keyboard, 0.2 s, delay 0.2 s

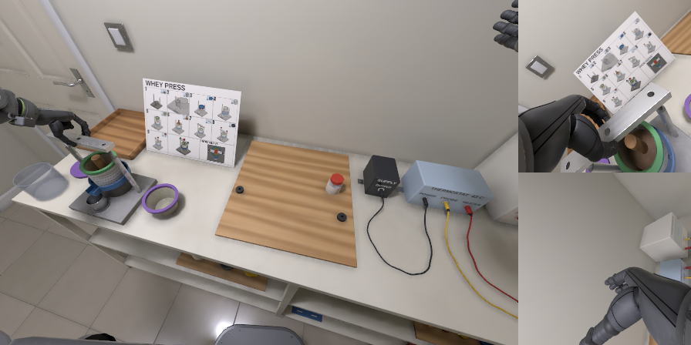R 335 50 370, -24 0 97, 92 33 23, 81, tips 13 -10 103, 18 89 104, 3 90 105, -11 90 102, -24 88 86. L -525 382 463, 1 100 0, -28 0 -96, 28, tips 13 -20 104, 20 -60 105, 5 -60 105, -9 -36 47, -18 -35 43. Base. Camera 1494, 0 75 66, 100 0 0

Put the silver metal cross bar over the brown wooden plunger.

L> x14
